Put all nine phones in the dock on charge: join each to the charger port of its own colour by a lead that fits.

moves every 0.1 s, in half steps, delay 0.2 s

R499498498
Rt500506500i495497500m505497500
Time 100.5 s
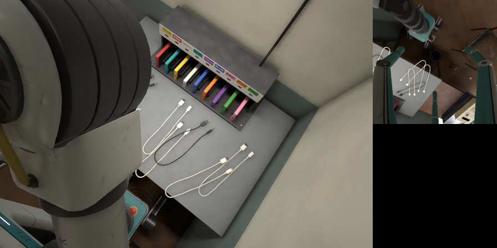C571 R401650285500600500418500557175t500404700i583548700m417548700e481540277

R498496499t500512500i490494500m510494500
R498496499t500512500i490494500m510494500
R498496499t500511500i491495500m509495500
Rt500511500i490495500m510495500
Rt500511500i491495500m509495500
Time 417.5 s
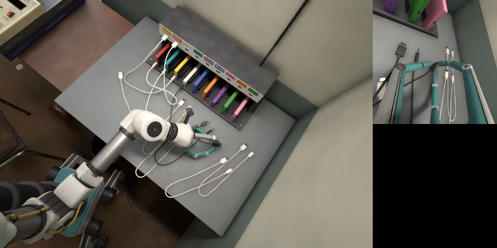C571 R545708302578562498526464410019t500484700i514508699m486509699e422675243

R502492493528498517500t500502500i498499500m500498501
R500494492528498510500t500505499i495498499m504496499
R497498490526498505500t500509497i490494496m509493496
R497498490523498500500t500508497i490494496m509493496
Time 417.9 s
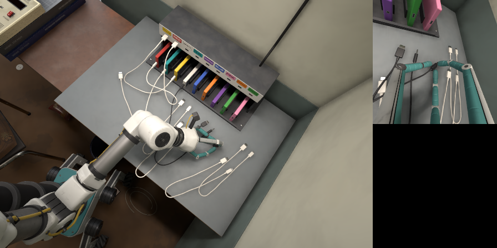C571 R545708301572569507529479407018t500485700i513507699m487509700e422675243

R497496490520500498500t500502499i498498499m503498499
R496496495514500498500t500501500m501499500e496500478
R497496497506500498500i499500500
R496496501492502494500t500500501i500501501m500499500
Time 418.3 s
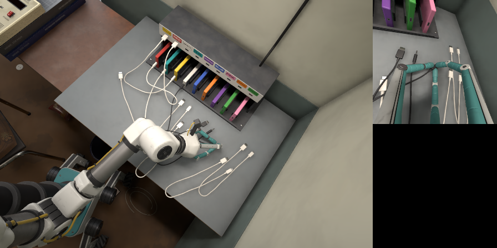C571 R545708301571569518531494405007t500490698i508504698m491506698e419675238

R495498504478504490500i501501501
R494500508466504485500
R493500510459504481500m500500501
R492500509458502479500
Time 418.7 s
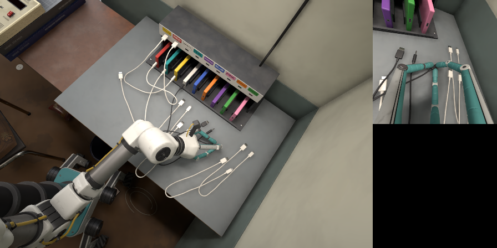C571 R545708300572567516530490405009t500489699i509505699m490506698e419675239

R494500508461502480500
R495500504473502485500
hold
hold
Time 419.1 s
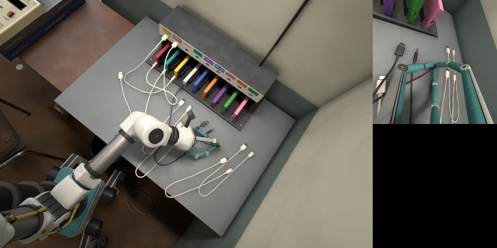C571 R544708301579562500526467409009t500489699i509505699m490506699e419675244

hold
hold
hold
Rt500504499i496497499m504497498
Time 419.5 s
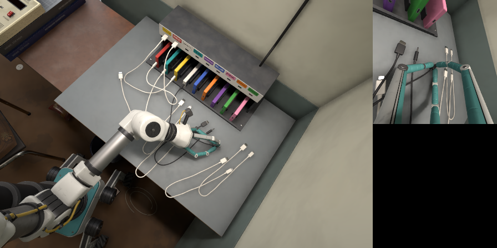C571 R544708301581559495524460412009t500489699i509505699m490506700e419675245

hold
Ri496498499m504497498
Rt500503499
Rt500504498i497499499m505496498
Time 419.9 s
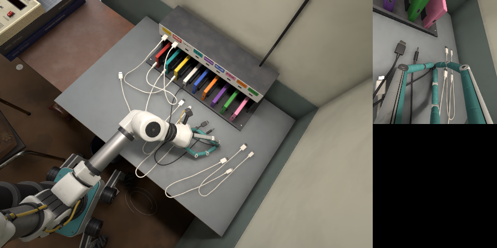C571 R544708301581559495524460412006t500490699i507504698m491506699e419675245

Rt500505498i496498499m506495498
hold
hold
R498494501
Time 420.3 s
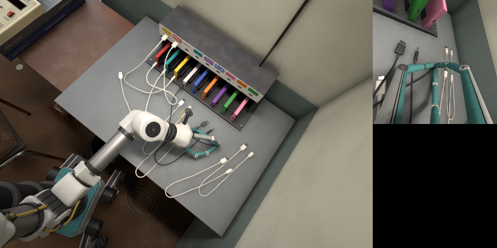C571 R544708301581559495524460412005t500491698i506504698m491506699e419675245

R498492501
R498486501
R498480499
R498474499
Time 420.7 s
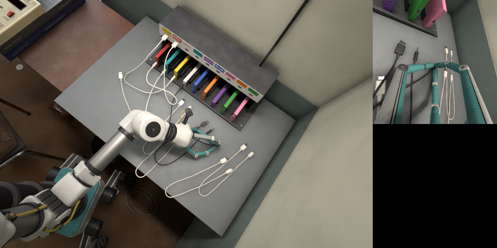C571 R545707301581559495524460412005t500491698i506504698m491506699e419675245

R498472499e508500500
R498476499
R498480499
R498486499
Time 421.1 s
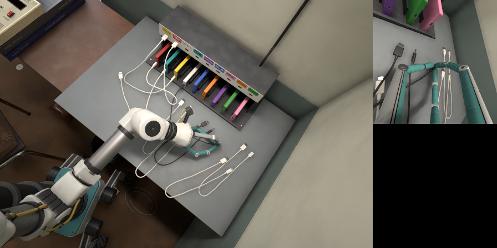C571 R544704301581559495524460412005t500491698i506504698m491506699e419675245

hold
R498494499
hold
hold
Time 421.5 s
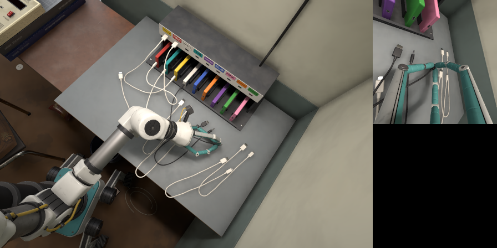C571 R544702301581559495524460412005t500491698i506504698m491506699e419675245

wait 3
R488476501514494504500i495497498m506494497
R478456504527488507500t500505499
R467438510536484510500
R461434516541482511500
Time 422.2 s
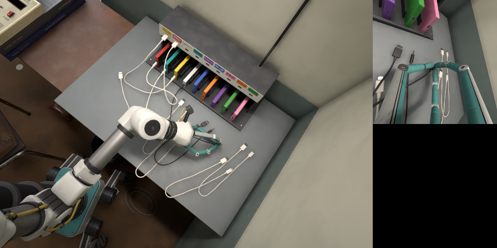C571 R544701302580560498526463411004t500491699i506503698m491506699e418675244

R455436524543480512500e479498464
R451438531545480512500e481498464
R447442539545480512500e482498466
R445446545545482512500e479498471
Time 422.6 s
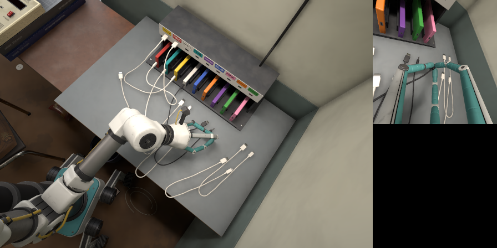C571 R538692306576562520536485408004t500491699i506503698m491505699e414675239

R442452550543482512500
R442456557543482512500
R441460561545480512500
R441464567545480512500
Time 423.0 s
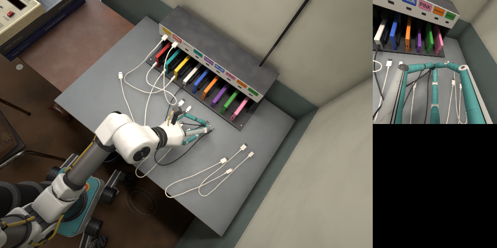C571 R529683315569559542545510411004t500491699i506503698m491505699e410674235

R444468571545480512500e487496477
R445472577545482512500e492496479
R448478580545482512500
R453482583545482512500
